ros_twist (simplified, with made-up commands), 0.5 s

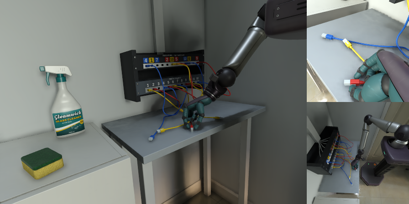R 393 130 793, -23 40 -89, 88 47 -1, 5, tips 16 32 123, 16 61 124, 6 43 73, -10 40 66, -22 39 59. Base. Camera -40 586 1031, 82 -53 -20, -56 -83 -8

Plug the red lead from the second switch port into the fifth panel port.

twist: {linear: {x: 0.002, y: -0.003, z: 0.024}, angular: {x: 0.00, y: 0.00, z: 0.00}}
gripper: {position: 0.000}
thumb: {thumb_x: -0.002, thumb_y: 0.001, thumb_z: -0.001}
index: {index_x: -0.001, index_y: -0.004, index_z: -0.001}
middle: {middle_x: 0.002, middle_y: 0.000, middle_z: -0.008}
ring: {ring_x: 0.000, ring_y: -0.002, ring_z: -0.008}
little: {little_x: 0.001, little_y: 0.000, little_z: -0.006}
cmd_vel: {linear: {x: 0.000, y: 0.000}, angular: {z: 0.000}}
